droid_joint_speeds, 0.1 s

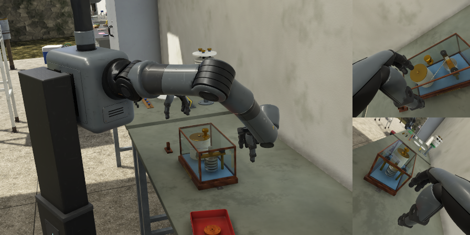R joints 26 101 -68 104 -15 34 74, 458 -341 202, 9 14 -99, 52 84 16, 73, tips 16 2 124, 28 91 125, 6 91 124, -13 40 67. L joints 43 49 -65 138 24 -87 74, 443 21 270, 1 -1 -100, -97 25 -1, 73, tips 17 -2 124, 28 -91 125, 6 -91 125, -17 -91 121. Torso joints 832. Base. Camera -630 -1216 837, 61 71 -34, 74 -67 -6

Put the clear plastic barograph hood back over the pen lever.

[0.00, 0.02, 0.00, 0.03, 0.00, -0.02, 0.00, 0.24, 0.000, 0.000, 0.000, 0.000, 0.000, 0.000, 0.000, 0.000, 0.000, 0.000, 0.000, 0.000, -0.01, 0.02, 0.01, 0.02, 0.00, 0.01, 0.00, 0.25, 0.000, 0.000, 0.000, 0.000, 0.000, 0.000, 0.000, 0.000, 0.000, 0.000, 0.000, 0.000, 0.000, 0.000, 0.000, 0.00]
